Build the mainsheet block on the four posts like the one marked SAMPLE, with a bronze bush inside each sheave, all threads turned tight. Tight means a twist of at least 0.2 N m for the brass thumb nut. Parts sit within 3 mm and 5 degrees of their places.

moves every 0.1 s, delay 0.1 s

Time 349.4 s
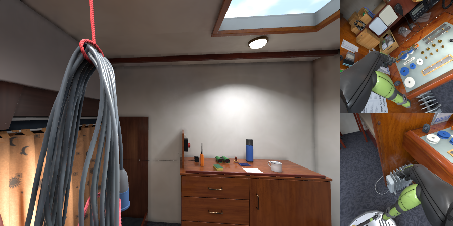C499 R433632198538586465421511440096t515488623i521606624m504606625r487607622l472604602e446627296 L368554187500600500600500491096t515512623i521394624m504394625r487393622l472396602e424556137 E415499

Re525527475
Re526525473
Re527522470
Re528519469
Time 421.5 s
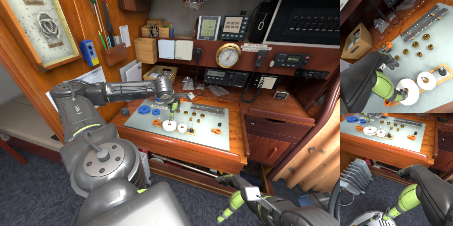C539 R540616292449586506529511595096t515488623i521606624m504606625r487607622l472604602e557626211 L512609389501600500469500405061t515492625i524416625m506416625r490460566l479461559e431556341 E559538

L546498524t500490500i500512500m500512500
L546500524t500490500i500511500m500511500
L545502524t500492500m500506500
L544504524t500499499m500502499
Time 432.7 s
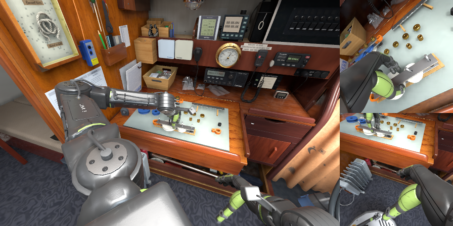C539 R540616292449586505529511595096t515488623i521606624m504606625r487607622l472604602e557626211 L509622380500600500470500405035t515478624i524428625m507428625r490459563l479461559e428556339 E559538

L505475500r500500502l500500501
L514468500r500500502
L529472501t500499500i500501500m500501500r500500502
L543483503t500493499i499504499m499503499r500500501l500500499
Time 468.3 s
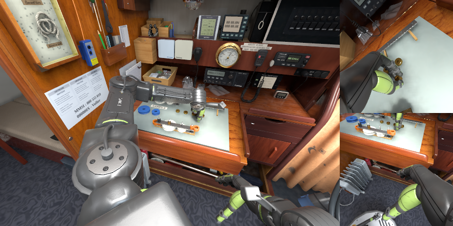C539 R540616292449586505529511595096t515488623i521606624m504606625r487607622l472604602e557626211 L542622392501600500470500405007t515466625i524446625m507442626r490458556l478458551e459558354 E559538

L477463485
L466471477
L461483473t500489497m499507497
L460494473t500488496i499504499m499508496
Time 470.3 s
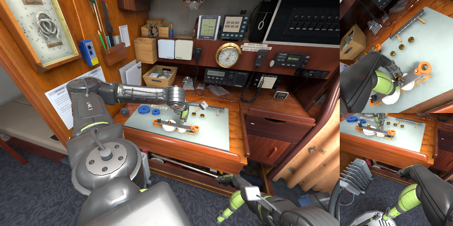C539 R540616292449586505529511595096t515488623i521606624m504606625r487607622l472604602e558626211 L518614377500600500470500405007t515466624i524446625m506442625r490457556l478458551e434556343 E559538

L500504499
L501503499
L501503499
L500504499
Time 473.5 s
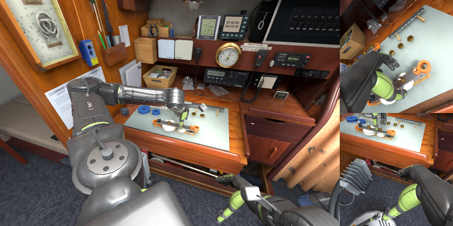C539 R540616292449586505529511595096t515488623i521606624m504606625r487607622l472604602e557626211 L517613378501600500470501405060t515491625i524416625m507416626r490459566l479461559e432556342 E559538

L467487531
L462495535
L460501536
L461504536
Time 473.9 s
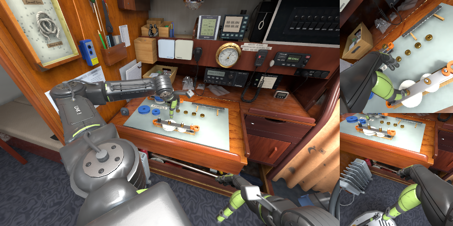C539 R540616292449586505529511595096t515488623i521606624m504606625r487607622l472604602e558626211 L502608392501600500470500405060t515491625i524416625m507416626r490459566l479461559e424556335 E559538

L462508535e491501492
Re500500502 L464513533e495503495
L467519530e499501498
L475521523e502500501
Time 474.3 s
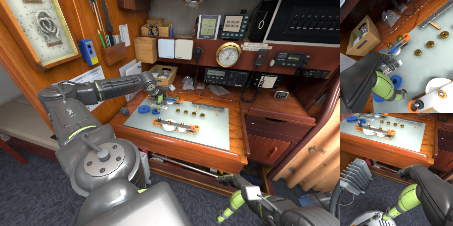C539 R540615292449586505529511595096t515488623i521606624m504606625r487607622l472604602e558626211 L486613407501600500470500405060t515491625i524416625m507416626r490459566l479461559e422556333 E559538

L486520512e503501503
L495514505
L499506500
L501500499500500500500
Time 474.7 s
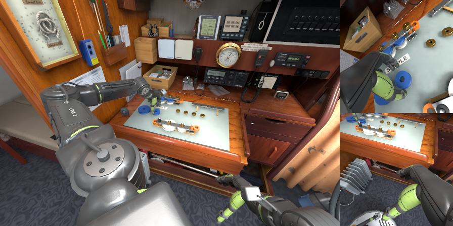C539 R540616291449586505529511595096t515488623i521606624m504606625r487607622l472604602e558626211 L480621412501600500470500405060t515491625i524416625m507416626r490459566l479461559e422557333 E559538

hold
hold
L501503500
L501507500
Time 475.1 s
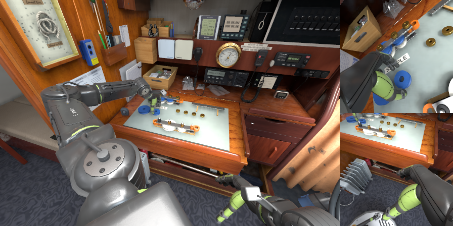C539 R540616292449586505529511595096t515488623i521606624m504606625r487607622l472604602e558626211 L481621412501600500470500405060t515491625i524416625m507416626r490459566l479461559e422557334 E559538

L501510499
L501510499
L500506499
hold
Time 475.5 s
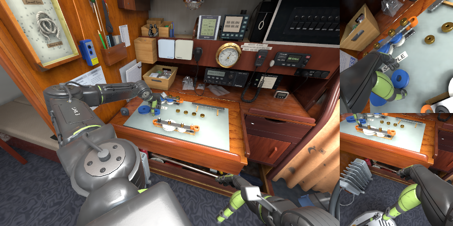C539 R540616292449586505529511595096t515488623i521606624m504606625r487607622l472604602e558626211 L481626413501600500470500405060t515491625i524416625m507416626r490459566l479461559e423557334 E559538

hold
Lt500496500i499505500m500505500
hold
Lt500496500i500505500m500505500
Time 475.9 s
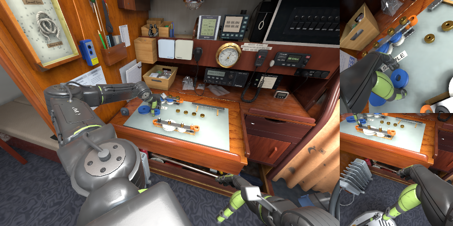C539 R540616292449586505529511595096t515488623i521606624m504606625r487607622l472604602e558626211 L481626413501600500470500405054t515488625i524419625m507419626r490459566l479461559e423557334 E559538

Lt500496500i500505500m500506500
Lt500496500i500505500m500506500
Lt500496500i500505500m500506500
Lt500501500i500505500m500501500
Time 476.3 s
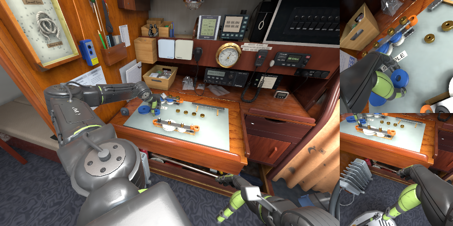C539 R540616292449586505529511595096t515488623i521606624m504606625r487607622l472604602e558626211 L481626413501600500470500405046t515486625i524424626m507425626r490459566l479461559e423557334 E559538

Lt500497500i500501500m500502499
Lt501489498i500503499m500505498r500500498l500500499
Lt501482497i499506499m499508498r500500497l500500497
Lt501481497i499508499m499508498
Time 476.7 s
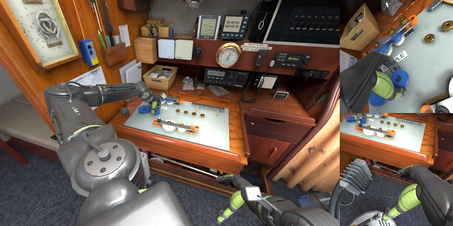C539 R540616292449586505529511595096t515488623i521606624m504606625r487607622l472604602e558626211 L481626412501600500470500405044t515484624i524425625m506425625r490459564l479461558e423557334 E559538

Lt501482497i499510498m500510497r500500497l501500497
Lr500500497l501499498
Ll501499498
Lr500500497l500500498
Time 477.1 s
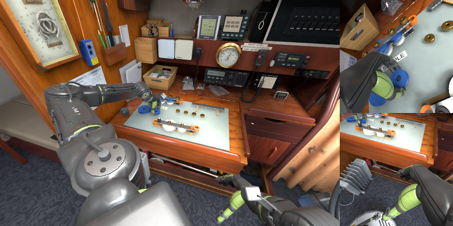C539 R540616291449586505529511595096t515488623i521606624m504606625r487607622l472604602e558626211 L481626412501600500470500405043t515484624i524426625m507426625r490460560l479460554e423557334 E559538

hold
Lr500499497l500500498
L501493499
L501484499
L505475495r499499498l500499499
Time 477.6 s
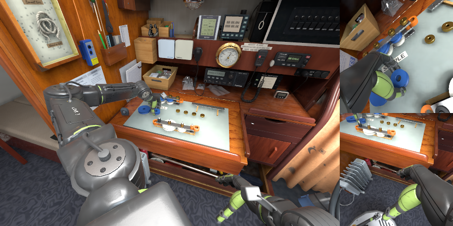C539 R540616291449586505529511595096t515488623i521606624m504606625r487607622l472604602e558626211 L481623412501600500470500405043t515484624i524426625m507426625r490459558l479460552e423557334 E559538

L512467488
L522466479
L530473471m499509498r500499499l500499499e501502499
L536481466e504503504
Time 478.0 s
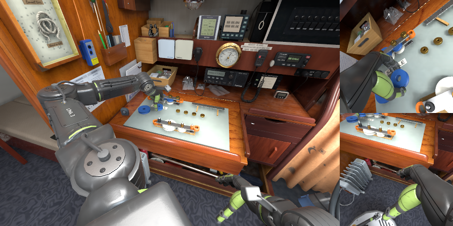C539 R540616292449586506529511595096t515488623i521606624m504606625r487607622l472604602e558626211 L489611404501600500470500405043t515484624i524426625m507426625r490458556l478459551e422557333 E559538

L538487465e507501507
L539492464e511500510
L539495463
L537499465
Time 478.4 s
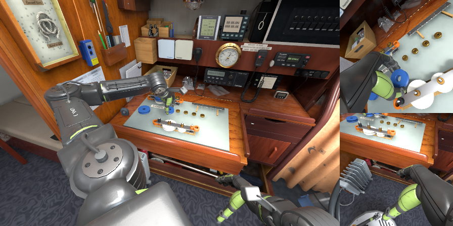C539 R540616292449586505529511595096t515488623i521606624m504606625r487607622l472604602e558626211 L505607389501600500470501405043t515484624i524426625m506426625r490457556l478458551e426557337 E559538

L533502468
L527506474
L519510482
L511514489
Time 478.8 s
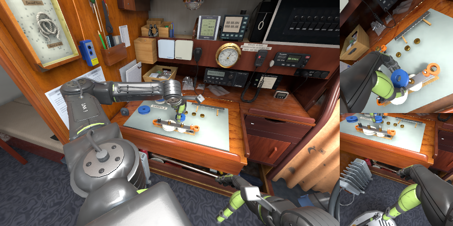C539 R540616292449586505529511595096t515488623i521606624m504606625r487607622l472604602e557626211 L517610378500600500470500405043t515484624i524426625m506426625r490457556l478458551e433556342 E559538

L504516495
L501512498
L500505499
hold
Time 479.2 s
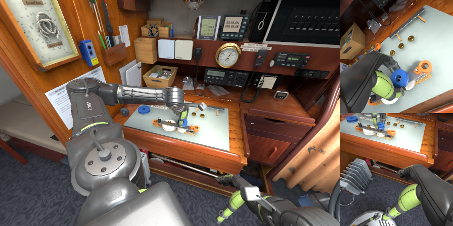C539 R540616292449586505529511595096t515488623i521606624m504606625r487607622l472604602e558626211 L518615377501600500469500405043t515484624i524426625m506426625r490457556l478458551e434556343 E559538

hold
L500499499
Lt500482497m500509498
L500501499
L500503499
L500504499
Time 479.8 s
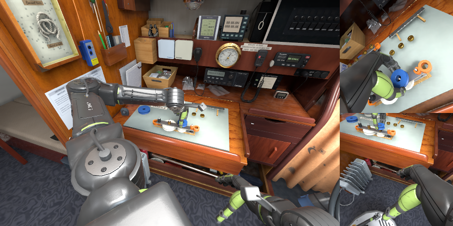C539 R540616292449586505529511595096t515488623i521606624m504606625r487607622l472604602e558626211 L518616377501600500470500405043t515484624i524426625m506426626r490457556l478458551e434556343 E559538

L500504499
L500504499
L500504499
L500504499
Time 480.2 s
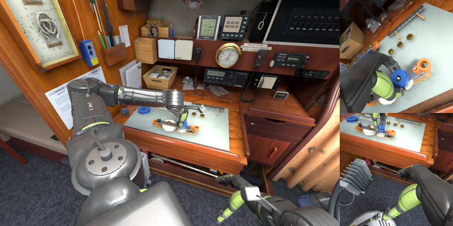C539 R540616292449586505529511595096t515488623i521606624m504606625r487607622l472604602e558626211 L518618377501600500469500405043t515484624i524426625m506426626r490457556l478458551e434556343 E559538

L500504499
L501502499
L501500499
hold
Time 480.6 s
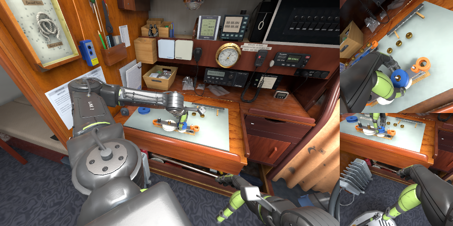C539 R540616292449586505529511595096t515488623i521606624m504606625r487607622l472604602e558626211 L518620377501600500469500405044t514485624i524426625m506426626r490457556l478458551e435556344 E559538

hold
Lt500491499i499505499m500505499
Lt501500500i500501500m500501500
Lt500502500i500498500m500498500
Lt500504500i500496500m500496500
Lt500509500i500488500m500487500r500501502l500501501
Lt500520499i500478500m500477499r500503503l501503503
Lt500515500i500482500m500481500r500502506l501502505
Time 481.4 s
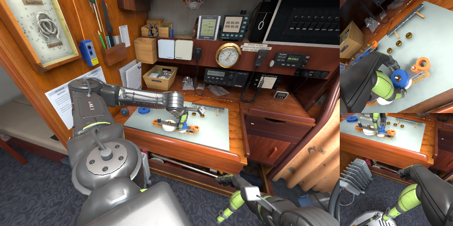C539 R540616292449586505529511595096t515488623i521606624m504606625r487607622l472604602e558626211 L518620377501600500469500405059t515491625i524417625m506417626r490458557l478459551e435556344 E559538

Lr500501504
Lm500498500r500500503l500500502
Lr500500502l500499503
Lr500500502
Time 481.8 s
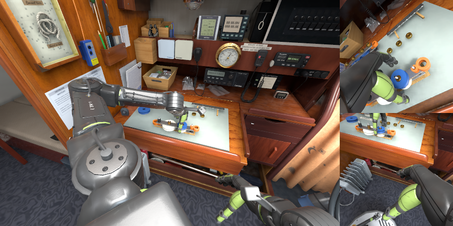C539 R540616292449586505529511595096t515488623i521606624m504606625r487607622l472604602e558626211 L518620377501600500469500405087t514504624i524403625m506403626r490460562l478461556e435556344 E559538

Lr500500502
L500493499r500500502l500500502
L500483499r500500502
L493475504r500500502
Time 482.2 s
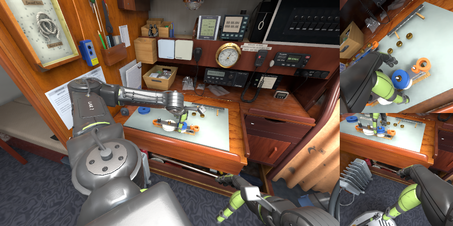C539 R540616292449586505529511595096t515488623i521606624m504606625r487607622l472604602e557626211 L518617377501600500469500405086t515504624i524403625m506403626r490460565l478460559e434556343 E559538

L481473513500498501500l501501501
L468479522500496501500e479502484
L460488529500495500500e476503481
L455495533500495500500e477502479
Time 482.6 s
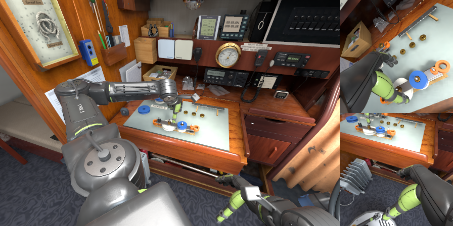C539 R540615292449586505529511595096t515488623i521606624m504606625r487607622l472604602e558626211 L505608386500600500474500403086t515504624i524403625m506403626r490460566l479461560e426556337 E559538

L454498533501495500500e482501481
L454501533501494500500e484501484
L455503533500494500500e488500488
L455506532500494500500e492501491
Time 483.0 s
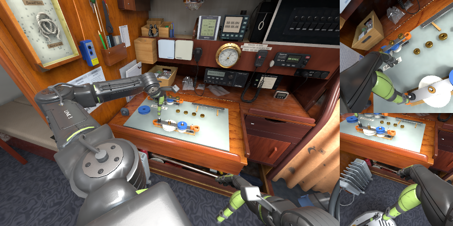C539 R540616292449586506529511595096t515488623i521606624m504606625r487607622l472604602e558626211 L486609401500600500482500402086t515504624i524403625m506403626r490460566l479461560e419557330 E559538

L455508532501494500500e495501494
L457512531501494500500e498500498
L460517529500495500500e502500502
L469519522500495501500e504502504
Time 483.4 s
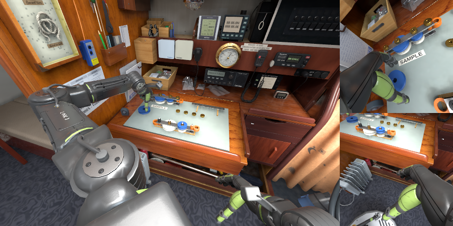C539 R540616292449586505529511595096t515488623i521606624m504606625r487607622l472604602e558626211 L467615415501600500490500400086t515504624i524403625m506403626r490460566l479461560e418557329 E559538

L482519513501496501500
L492514506501497500500
L498506501
hold
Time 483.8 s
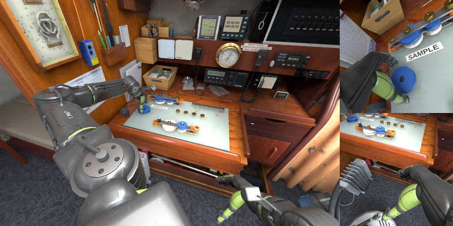C539 R540616291449586506529511595096t515488623i521606624m504606625r487607622l472604602e558626211 L461621418501600500495500400086t515504624i524403625m506403626r490460566l479461560e419557330 E559538

L501499499
hold
L501501500
L501505500
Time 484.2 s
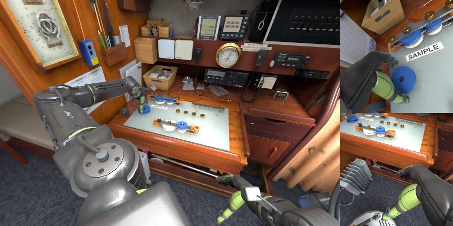C539 R540616291449586505529511595096t515488623i521606624m504606625r487607622l472604602e558626211 L462622419501600500495500400086t515504624i524403625m506403626r490460566l479461560e419558330 E559538

L501508500
L501510499
L501508499
hold
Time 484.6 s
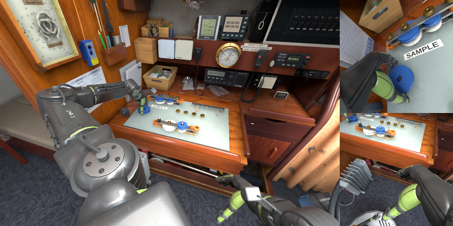C539 R540616291449586505529511595096t515488623i521606624m504606625r487607622l472604602e558626211 L462626419501600500495500400086t515504624i524403625m506403626r490460566l479461560e420557331 E559538

hold
Lt500496500i500505500m500504500
hold
Lt500496500i500505500m500505500
Lt500496500i500505500m500505500
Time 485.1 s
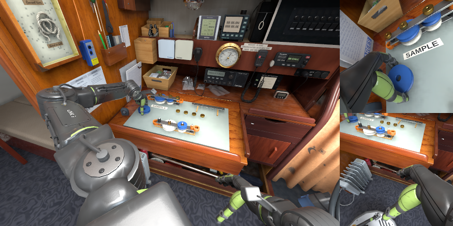C539 R540616291449586505529511595096t515488623i521606624m504606625r487607622l472604602e558626211 L462626419501600500495500400078t515500625i524408625m506407626r490460566l479461560e420557331 E559538

Lt500496500i500505500m500505500
Lt500496500i500505500m500505500
Lt500501500i500501500m500505500
Lt501500500m500500499
Lt500492500i500504500m500502499r500500499l500500499
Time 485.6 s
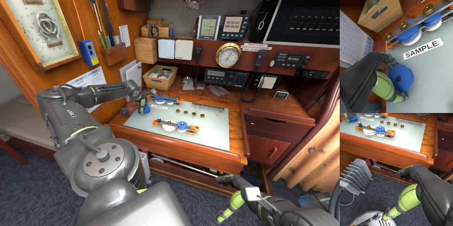C539 R540616291449586505529511595096t515488623i521606624m504606625r487607622l472604602e558626211 L462626419501600500495500400073t515499624i524411625m506412625r490460566l479461560e420557331 E559538

Lt501484500i499507500m500504499r500500497l500500497
L501499499t500480500i499510500m500508500l501500497
Lt501482500r500500497
Lt501482499i499511500m500510499r500500497l501499497
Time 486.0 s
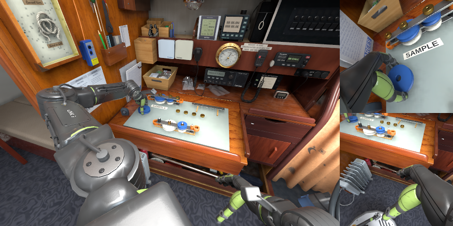C539 R540616291449586505529511595096t515488623i521606624m504606625r487607622l472604602e558626211 L462626419501600500495500400069t515496625i524412625m506412625r490460563l479461557e420557331 E559538

hold
Lr500500497
Lm500509499r500500497l500500498
hold
Lt501481500r500499498l500500498
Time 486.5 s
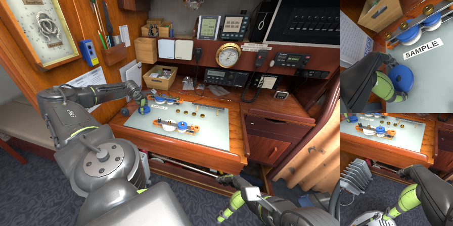C539 R540616291449586505529511595096t515488623i521606624m504606625r487607622l472604602e558626211 L462626419501600500495500400069t515496624i524412625m506413625r491460559l479460554e420557331 E559538

L501499500
hold
Lr499499499l500499499
L501499499
hold
L501494499r500499499l500499499
